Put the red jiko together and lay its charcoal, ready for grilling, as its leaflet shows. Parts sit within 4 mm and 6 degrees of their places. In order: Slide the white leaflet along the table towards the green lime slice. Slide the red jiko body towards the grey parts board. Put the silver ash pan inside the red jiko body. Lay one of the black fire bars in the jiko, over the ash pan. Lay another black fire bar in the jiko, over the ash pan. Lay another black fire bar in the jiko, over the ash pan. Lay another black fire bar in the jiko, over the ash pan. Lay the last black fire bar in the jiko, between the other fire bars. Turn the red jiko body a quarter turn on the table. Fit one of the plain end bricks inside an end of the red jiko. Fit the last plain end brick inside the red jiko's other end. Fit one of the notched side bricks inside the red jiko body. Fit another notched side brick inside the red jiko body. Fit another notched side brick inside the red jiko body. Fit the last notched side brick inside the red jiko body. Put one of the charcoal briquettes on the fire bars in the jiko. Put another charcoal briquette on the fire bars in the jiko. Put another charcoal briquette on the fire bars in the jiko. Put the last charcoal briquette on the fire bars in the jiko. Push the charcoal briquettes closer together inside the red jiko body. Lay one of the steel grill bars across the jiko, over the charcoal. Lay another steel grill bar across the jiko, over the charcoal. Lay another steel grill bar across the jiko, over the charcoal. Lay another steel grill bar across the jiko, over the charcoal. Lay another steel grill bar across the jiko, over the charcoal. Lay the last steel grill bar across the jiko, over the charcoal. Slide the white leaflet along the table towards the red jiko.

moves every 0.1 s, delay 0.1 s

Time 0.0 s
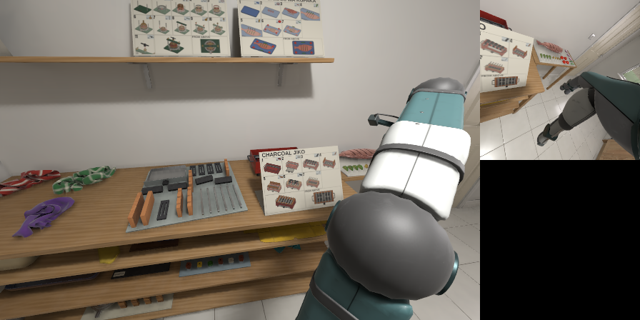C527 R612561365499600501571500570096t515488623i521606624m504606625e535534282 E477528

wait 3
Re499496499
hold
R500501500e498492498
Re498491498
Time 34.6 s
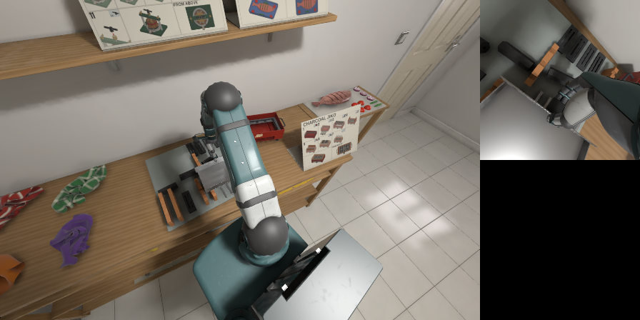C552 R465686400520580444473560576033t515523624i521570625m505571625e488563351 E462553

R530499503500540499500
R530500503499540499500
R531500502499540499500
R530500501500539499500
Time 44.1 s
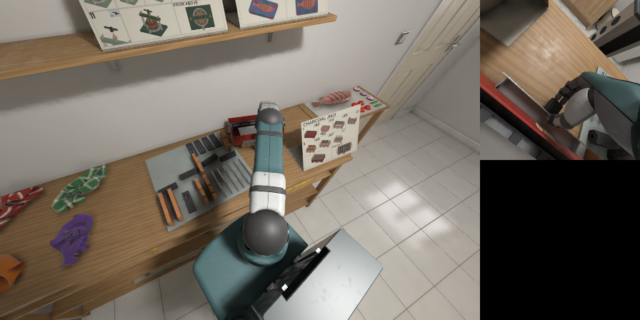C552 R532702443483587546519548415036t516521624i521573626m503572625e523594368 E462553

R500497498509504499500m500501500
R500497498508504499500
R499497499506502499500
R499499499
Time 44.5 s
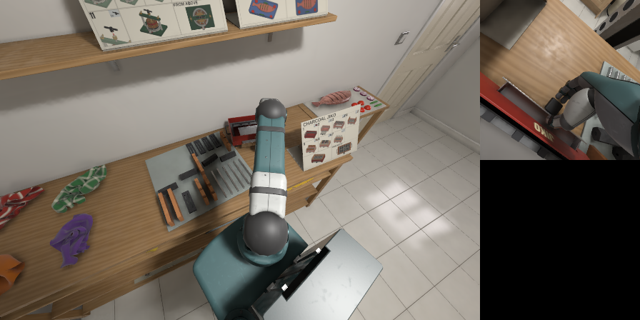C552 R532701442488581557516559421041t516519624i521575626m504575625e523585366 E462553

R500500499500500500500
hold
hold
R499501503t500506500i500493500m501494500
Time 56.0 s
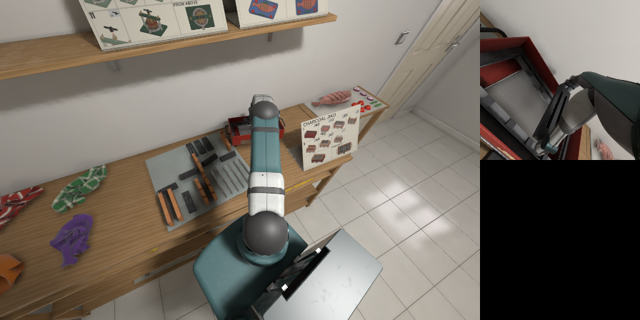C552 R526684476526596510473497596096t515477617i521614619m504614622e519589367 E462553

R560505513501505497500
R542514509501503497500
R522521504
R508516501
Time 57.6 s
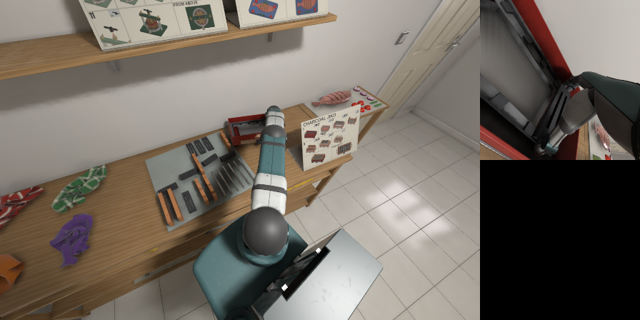C552 R551698482531595510480497598096t515477617i521614620m504614622e530614369 E462553

R500500500t501511504i500491503m501493501
Rt500504501i500497501m500498500
Rt497499499i500501499m500501499
Rt501496498i500503498m500503498
Rt503494497i500504497m500504497
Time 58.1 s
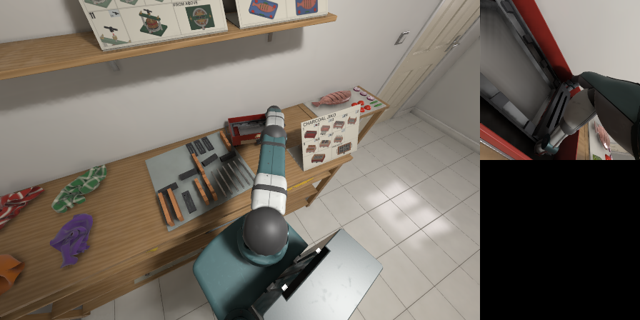C552 R552698482531595509480497598096t514476617i521616618m504615621e530615369 E462553

R499500500t498495497i500506496m500507495
Rt498499498i500504497m500505496
Rt499501500
R500492500m500501499
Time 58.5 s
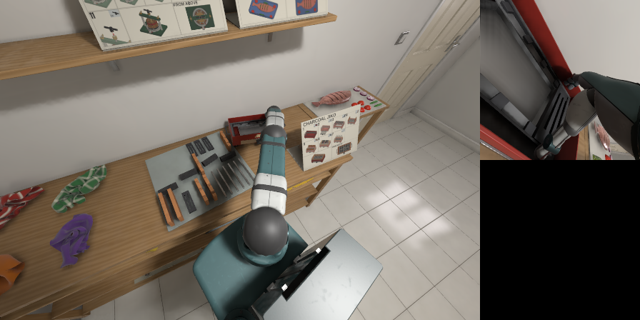C552 R551698482531595510480497598096t514472614i521621615m504621616e530614369 E462553

R500477500
R492463499500499500500m500501499
R479457495500498501500
R462466492499496501500
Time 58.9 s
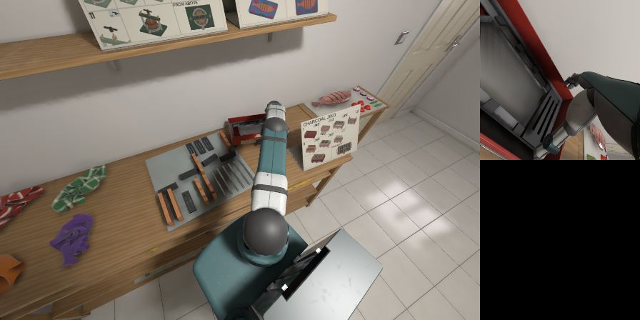C552 R549688482531595510479496598096t515472614i521621614m504622616e529606369 E462553

R447484488499494502500
R436500486499493502500
R432504486499493502500
R431504486499493502500
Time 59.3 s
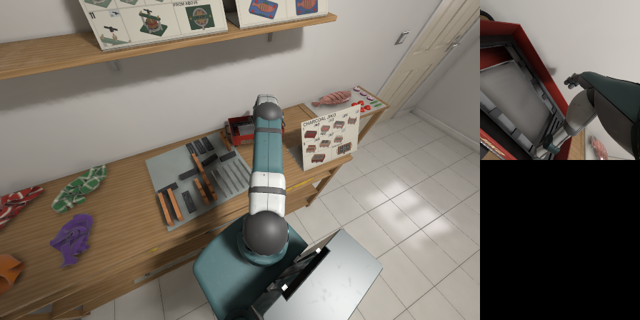C552 R527682477528595512471496596096t515472614i521621614m504622615e521589367 E462553

R431504487499492502500
R431505486499492502500
R431504486499492502500
R431504486499492502500
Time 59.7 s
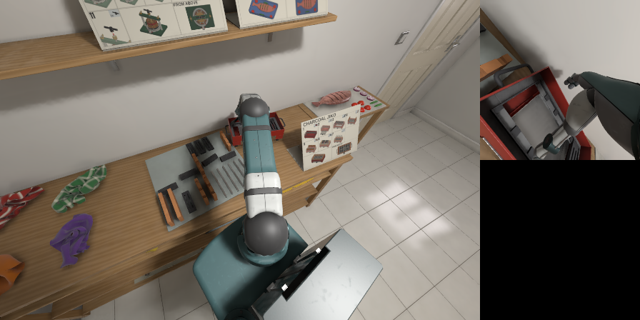C552 R500684471524596514460496592096t515472614i521621614m504622615e509584366 E462553

R431504486499492502500
R431504486499492502500
R431504486498492502500
R432506484498493503500
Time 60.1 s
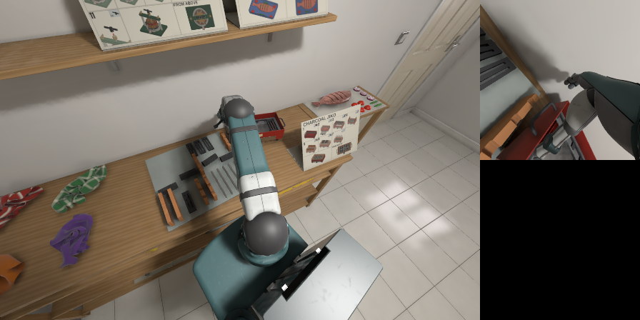C552 R472685466519597516450496586096t515472614i521621614m504622615e497584364 E462553

R434510481497495504500
R444520477496499506500
R459535475495504508500
R476544479496505507500
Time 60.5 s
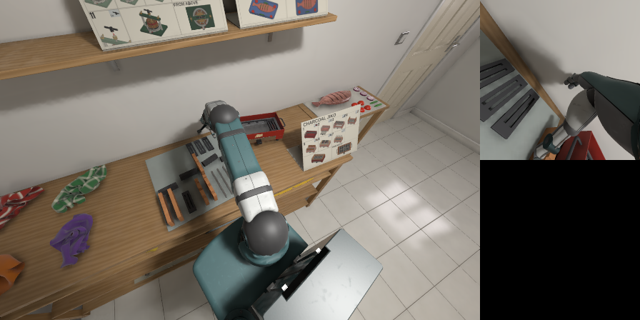C552 R448692458512599511446497584096t515472614i521621614m504622615e486588362 E462553

R489543489
R496531496
R499516499500500500500
hold
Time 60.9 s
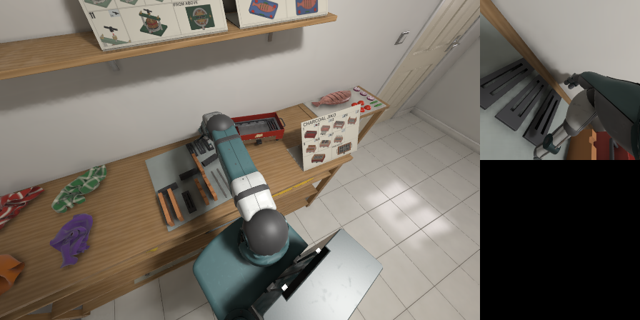C552 R443707453508599508450497586096t515472614i521621614m504622615e482598363 E462553

hold
hold
R501510500t500498498i500502498m500502498
R501520500
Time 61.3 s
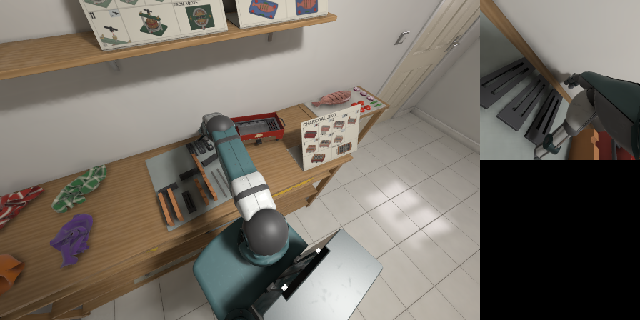C552 R443707453508599508450497586096t515472614i521621614m504622615e482599363 E462553

R501523500m500502499
R500516501
R500509500
hold
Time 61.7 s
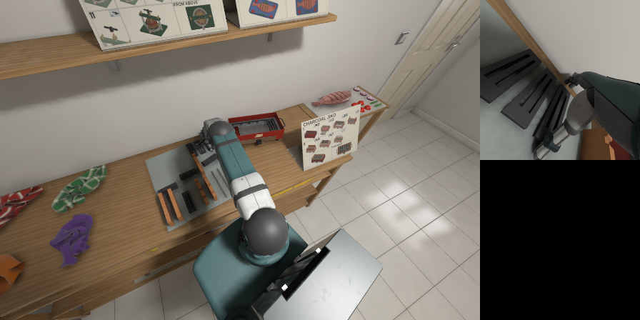C552 R443715454508599508450497586096t515470612i521623612m504624614e482606364 E462553

hold
hold
Rt500504502i500496503m500495504
hold
Rt500503502i500496503m500494504
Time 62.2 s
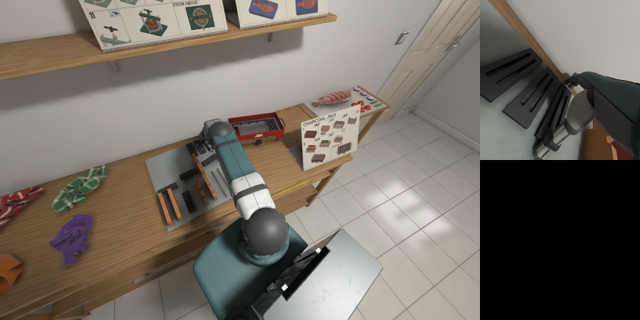C552 R443716453508599508450497586096t515472613i521621614m504622616e482606364 E462553

Rt500501501i500496503m500494504
Rt500495497i500497503m500495503
Ri500496503m500495503
Ri500495503m500500499
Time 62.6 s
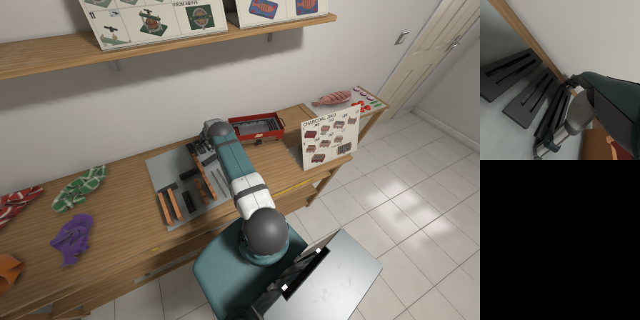C552 R443715454508599508450497586096t515471613i521617617m504616620e482606364 E462553

Rm500500499
Rt500505503i500496501m500497500
Rt500510506i500493503m500494502
Rt500514507i500490503m500493502
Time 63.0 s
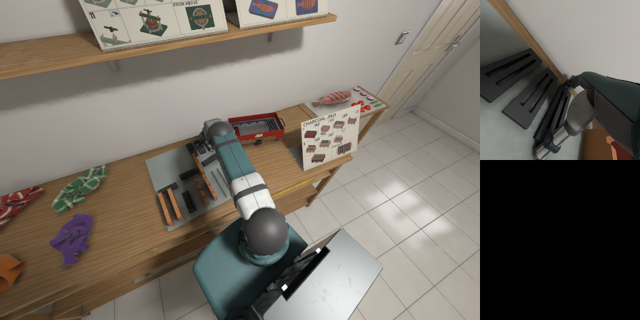C552 R443715454508599508450497586096t515472613i521613619m504614620e482606364 E462553

Ri500490503m500494502
Rt500513505i499487504m500492503
Ri499486505m500491503
R500501501t500510504m500490503
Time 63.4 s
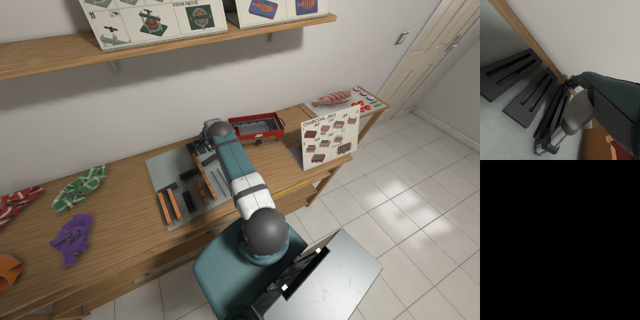C552 R443715454508599508449497586096t516477617i521614619m504614621e482606364 E462553

R500500501t499509503
R500499501
R500498500
R500494500
R500481500t497509503i500484505
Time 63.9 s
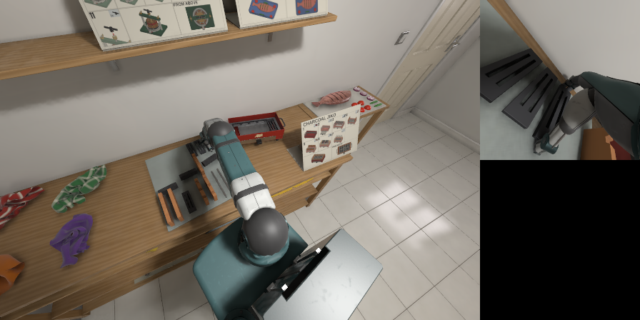C552 R443715453508599508449497586096t517477617i521614619m504614621e482606364 E462553

R501466501
R504449502500501500500
R511441503
R530448508500504499500
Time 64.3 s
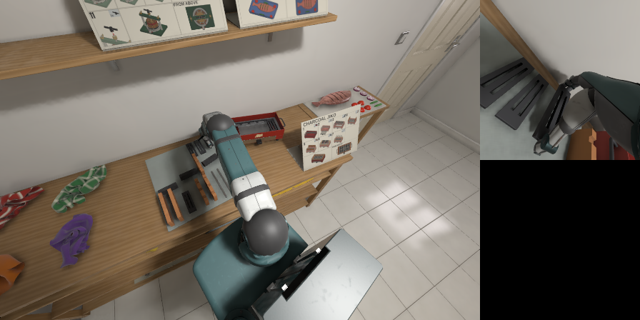C552 R444703454508599508450497586096t516477617i521614620m504613622e483595363 E462553

R549464514500506499500t497508502
R562479518500508498500
R567485520501508498500
R568488519501508498500
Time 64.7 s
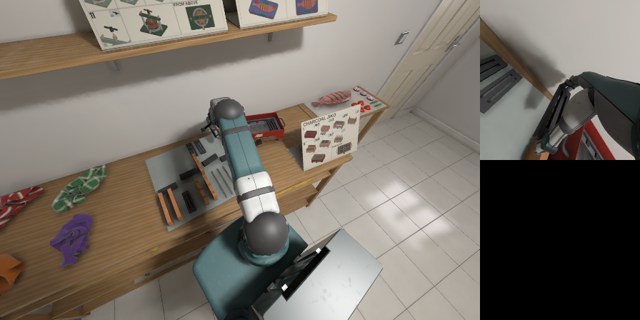C552 R461687458510599508457497590096t516477617i521614620m504614622e491582362 E462553

R569489520501508498500
R569489520501508498500t497507502i500483505
R569490520501508497500
R569489519500508497500
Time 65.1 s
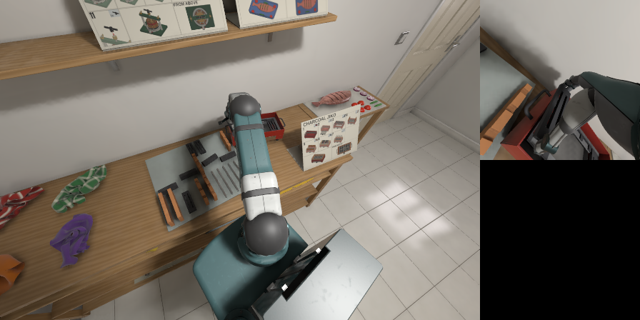C552 R488683466514599508467497594096t516477617i522614620m504614622e503581364 E462553

R568491519500508498500
R563501518501507498500
R553513515501505498500t497506501
R532527508
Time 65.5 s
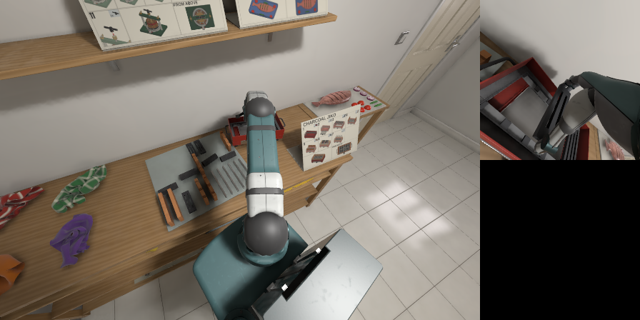C552 R515680474518598507478497597096t516477617i522614620m505614622e515585366 E462553

R513532503501501499500
R502523500
hold
R501499499500500500500
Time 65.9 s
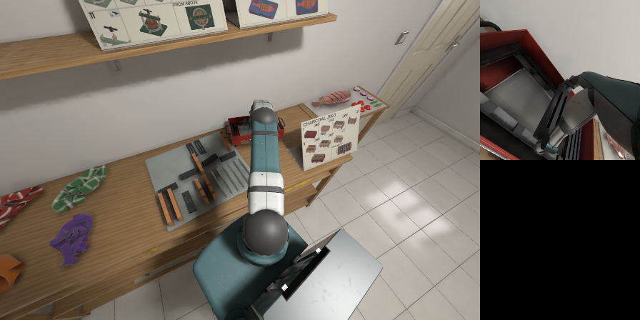C552 R523692476519598507480497598096t516478617i522614619m505614622e519596369 E462553

R500499499
R500499500
R499501500
R499507499
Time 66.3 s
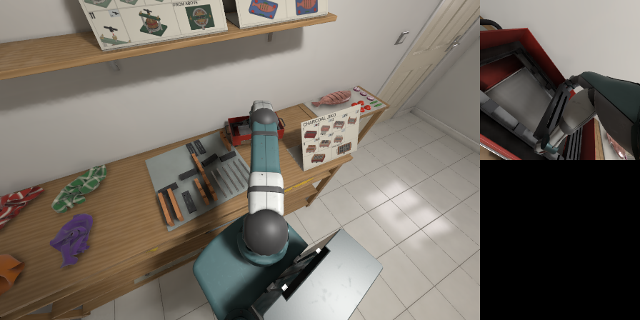C552 R523692476519598506480497598096t516478617i522614619m505614622e519596369 E462553

R498514498
R499515498t497505501i499482506m500489502
R499511499
Ri499480506
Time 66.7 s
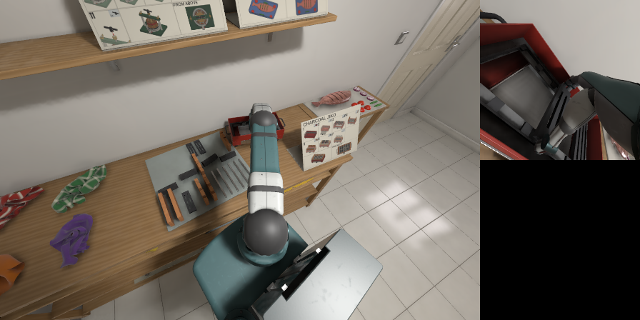C552 R523697476519598506480498598096t516478617i522614619m505614622e518599369 E462553

R500501499
hold
hold
hold
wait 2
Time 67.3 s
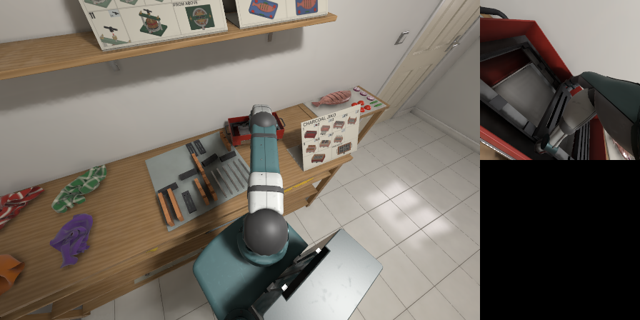C552 R523698476519598506480497598096t516478617i522614620m505614622e518600369 E462553

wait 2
R500500499t500502501i500491503m500494501
Rt499500500i500500501m500500501
Rt503498499i500502499m500502499
Rt502496497i500503497m500504497
Rt500494496i500508494m500507494
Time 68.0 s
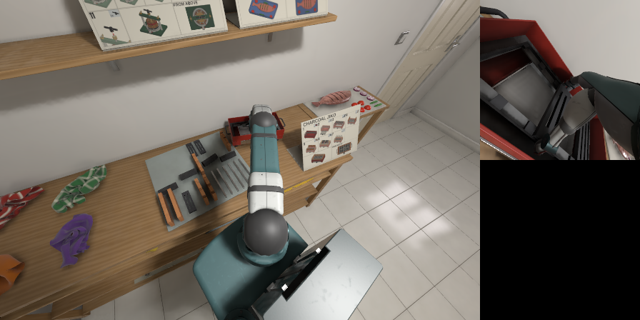C552 R523698476519598507480497598096t516477617i522616620m505615622e518600370 E462553

Rt496497497i500506495
Rt498499499m500503497
R500492500t499501500i499499500
R500478500
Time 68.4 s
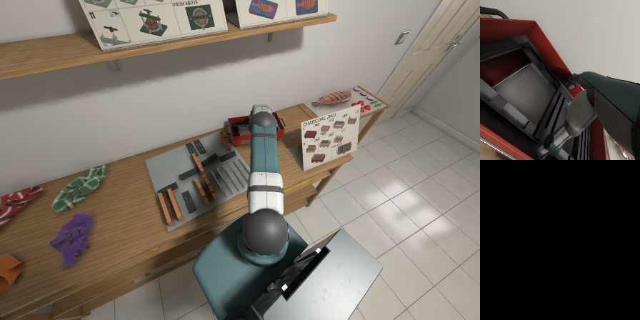C552 R523698476519598507480497598096t514472614i522622614m505622616e518600370 E462553

R494465498
R483458494500499501500
R466467489500497502500
R450486484499495502500
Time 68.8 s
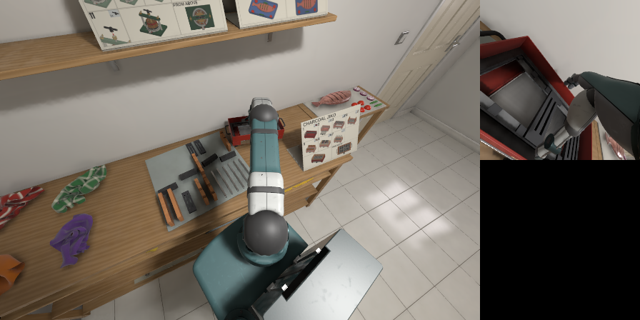C552 R520686475518598507480497598096t514473614i521621615m505622616e517590368 E462553

R440503481499494503500
R437509480499494503500
R436509480499494503500
R436509479499493503500
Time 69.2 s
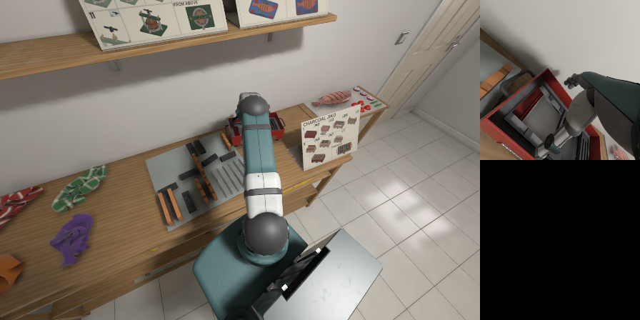C552 R498684468515599508472496596096t514473614i521621615m505622616e508581365 E462553

R435508479499493503500
R436508479498493503500
R436508480498493503500
R436509479499493503500
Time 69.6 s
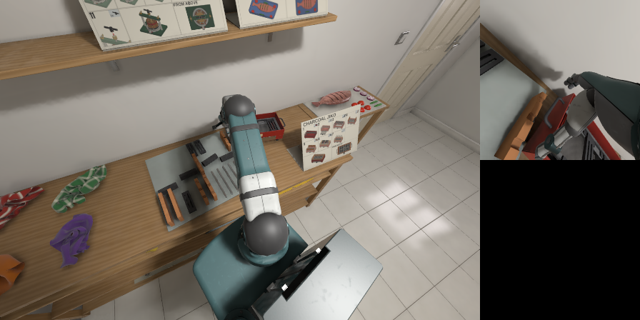C552 R472687459510599508463497593096t514473614i521621615m505622616e496580363 E462553

R435509479499493503500
R435509479498493503500
R440514481498494502500
R449524484499495502500
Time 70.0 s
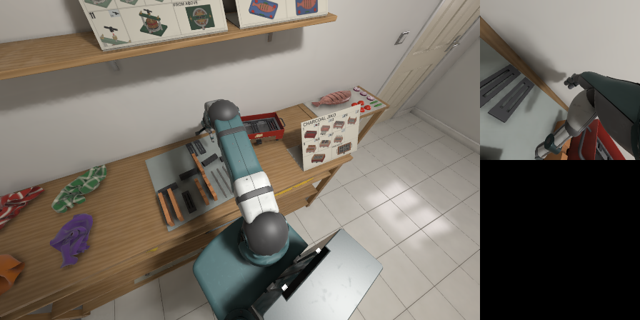C552 R446691451506600506454497589096t514473614i521621615m505622616e485583360 E462553

R465533488500496502500
R482536494
R495528498
R499515499
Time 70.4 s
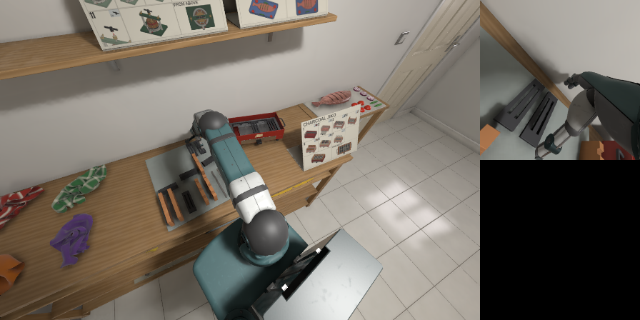C552 R431703446504600505449497586096t514473614i521621615m505622616e477594360 E462553

R500504500
hold
hold
R501510500t502497498i500503498m499502498
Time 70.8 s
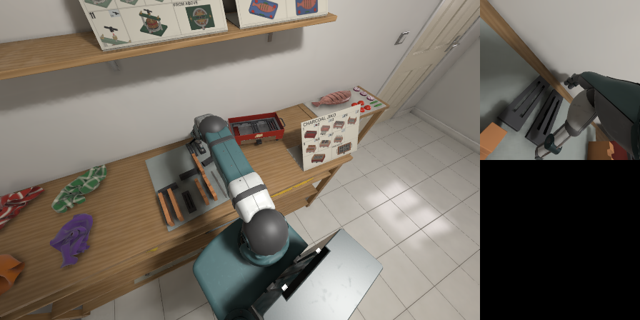C552 R431707446503600506450497586096t514473614i521621615m505622616e477597361 E462553

R501520500
R501523500
R501518500t500499500
R501510500500500500500
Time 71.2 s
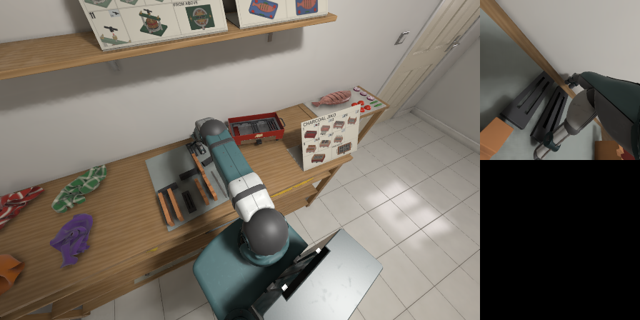C552 R431713446503600506450497586096t515470612i521623613m504623614e477603361 E462553

hold
hold
hold
Rt500505503i500494504m500496504
hold
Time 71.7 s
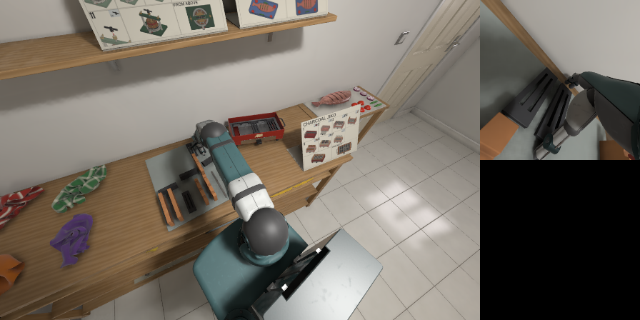C552 R431716446503600506450497586096t515470613i521623613m504623614e476605361 E462553

Ri500494504m500495504
Ri500495503m500494503
Rt500502501i500498502m500494504
Rt500503501i500501499m500495503
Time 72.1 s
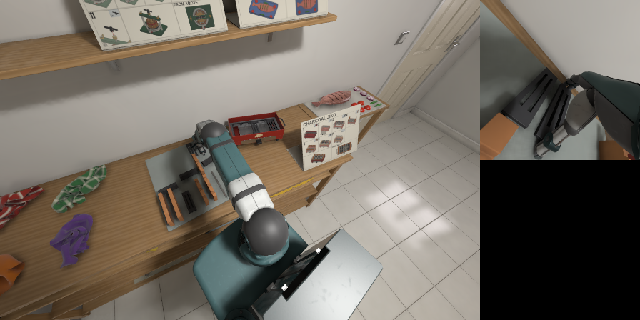C552 R431715446503600506450497586096t515474615i521617617m504617619e476605361 E462553

Rt500504503m500500499
Rt500504503m500501499
Rt500505502i500494503m500495501
Rt500510504i500490505m500492503
Rt500516505i500487505m500490503
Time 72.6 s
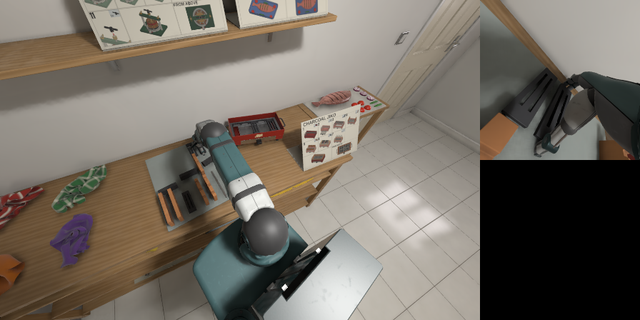C552 R431715446504600505450497586096t515476617i521617617m504617619e476605362 E462553

Ri500490504
Rt500516505i500490504
R500501500
R500500500m500491502
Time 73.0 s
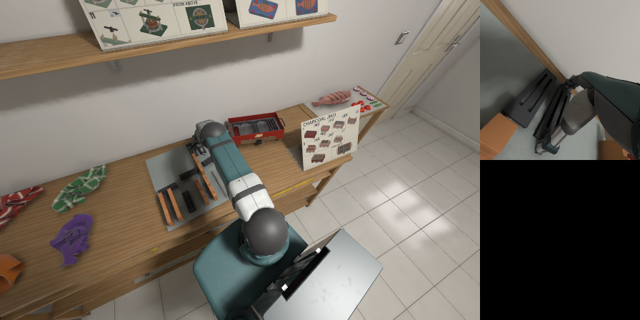C552 R431715446503600506450497586096t515478617i521615619m504615621e476605362 E462553

R500499501
R500495501
R500484501
R501470501
R509457502500501500500
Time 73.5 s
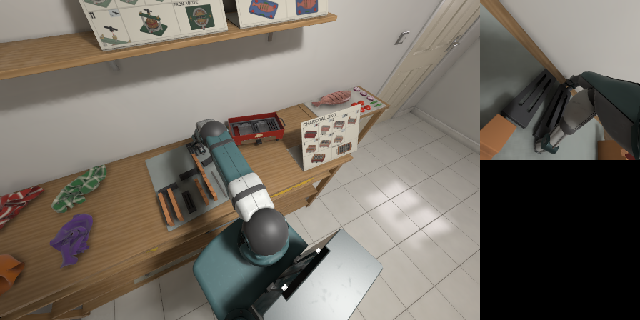C552 R432713446503600505450497586096t516478617i521615619m504615621e477602361 E462553

R521450505500502499500
R538454510501503498500
R552465514501505498500
R561474518501506497500t498513505m501490503
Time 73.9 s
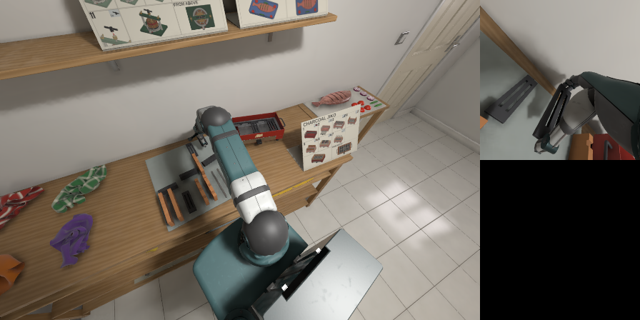C552 R439695448505600506452497587096t516478617i521615619m504615621e481586360 E462553

R563478521501507497500
R563482522501508498500
R564485524501509498500
R565488524500509498500t500515505i499492503
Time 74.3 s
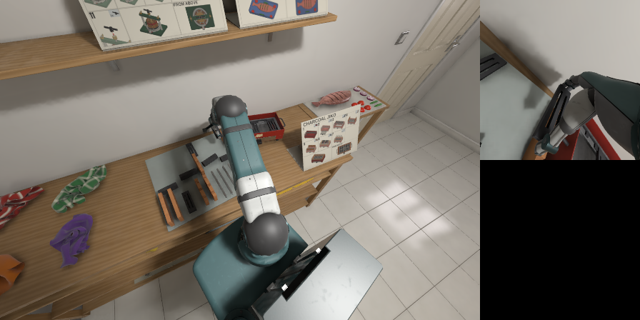C552 R464686456508599508461496592096t515477617i521614619m504614622e493579361 E462553

R565487525500509498500
R564487524500508498500
R563489523501508498500
R558500521501507498500
